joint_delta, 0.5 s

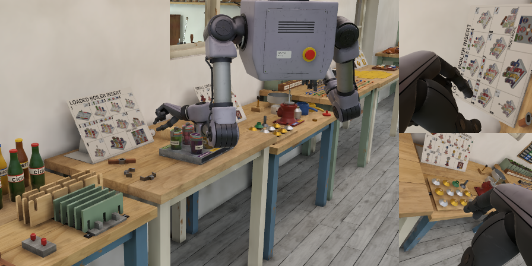R joints 14 19 126 17 -98 12, 496 -330 317, 6 0 -100, 100 0 6, 96, tips 15 -12 123, 26 105 124, 5 106 125, -16 106 122, -40 102 103. L joints -22 0 107 -78 -52 46, 367 405 188, 11 78 -61, -85 -25 -47, 19, tips 15 -23 124, 22 -69 126, 5 -44 74, -11 -40 66, -27 -38 59. Torso joints 732. Base. Camera -1563 607 709, 94 -19 -28, -19 -98 2

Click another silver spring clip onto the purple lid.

R500499500498500499500t500500500 L231734557381565791499t500500500i500500500m500500499r500500500l500500500 B500500500
